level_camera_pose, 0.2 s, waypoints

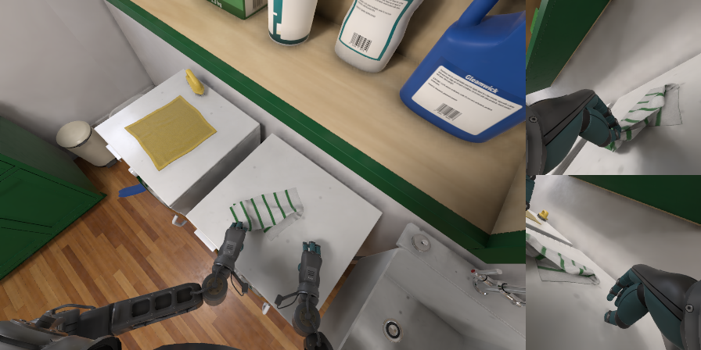R 155 786 47, 14 85 51, 22 -53 82, 19, tips 14 29 125, 23 65 127, 3 63 126, -13 63 122. L -71 764 114, 14 85 50, -22 52 -82, 0, tips 15 -41 124, 21 -49 125, 3 -50 125, -12 -47 122. Base. Head 14 66. Camera 819, 0 91 40, 100 0 0
R539696262514585551522447582019t500500500i500500500m500500500r500500500 L482691279514585550478552418000t500500500i500500500m500500500r500500500 B500500500 E500500

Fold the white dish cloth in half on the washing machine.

R539693267513590541525457587044t500488499i498512499m500512499r501511499 L484683284511591539474541412001t502484493i499510496m501505498r500499500
